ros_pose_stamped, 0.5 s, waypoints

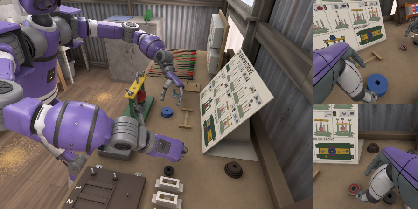R 673 -264 54, 9 57 -82, 99 -16 0, 26, tips 15 18 124, 15 75 125, 6 43 74, -10 40 66. L 623 20 57, -19 -54 -82, -94 33 1, 43, tips 15 -7 124, 15 -86 125, 7 -44 74, -10 -40 66. Base. Camera 694 -679 529, -16 80 -58, 98 19 0
right_pose: {position: {x: 0.6726, y: -0.2638, z: 0.0537}, orientation: {x: -0.727, y: -0.616, z: -0.230, w: 0.196}}
right_gripper: {position: 0.0259}
right_thumb: {thumb_x: 0.0151, thumb_y: 0.0184, thumb_z: 0.1243}
right_index: {index_x: 0.0152, index_y: 0.0752, index_z: 0.1252}
right_middle: {middle_x: 0.0061, middle_y: 0.0434, middle_z: 0.0741}
right_ring: {ring_x: -0.0100, ring_y: 0.0403, ring_z: 0.0656}
left_pose: {position: {x: 0.6228, y: 0.0197, z: 0.0565}, orientation: {x: 0.554, y: -0.776, z: 0.172, w: 0.247}}
left_gripper: {position: 0.0429}
left_thumb: {thumb_x: 0.0153, thumb_y: -0.0070, thumb_z: 0.1242}
left_index: {index_x: 0.0154, index_y: -0.0861, index_z: 0.1250}
left_middle: {middle_x: 0.0066, middle_y: -0.0436, middle_z: 0.0739}
left_ring: {ring_x: -0.0098, ring_y: -0.0402, ring_z: 0.0658}
base: {forward: 0.0000, left: 0.0000, turn_left: 0.000}

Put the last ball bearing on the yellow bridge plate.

right_pose: {position: {x: 0.6756, y: -0.2357, z: 0.0256}, orientation: {x: -0.727, y: -0.616, z: -0.229, w: 0.196}}
right_gripper: {position: 0.0253}
right_thumb: {thumb_x: 0.0150, thumb_y: 0.0185, thumb_z: 0.1243}
right_index: {index_x: 0.0150, index_y: 0.0749, index_z: 0.1249}
right_middle: {middle_x: 0.0067, middle_y: 0.0437, middle_z: 0.0744}
right_ring: {ring_x: -0.0099, ring_y: 0.0403, ring_z: 0.0657}
left_pose: {position: {x: 0.6228, y: 0.0197, z: 0.0564}, orientation: {x: 0.554, y: -0.776, z: 0.172, w: 0.247}}
left_gripper: {position: 0.0430}
left_thumb: {thumb_x: 0.0154, thumb_y: -0.0068, thumb_z: 0.1241}
left_index: {index_x: 0.0154, index_y: -0.0863, index_z: 0.1250}
left_middle: {middle_x: 0.0066, middle_y: -0.0437, middle_z: 0.0739}
left_ring: {ring_x: -0.0098, ring_y: -0.0400, ring_z: 0.0651}
base: {forward: 0.0000, left: 0.0001, turn_left: 0.000}
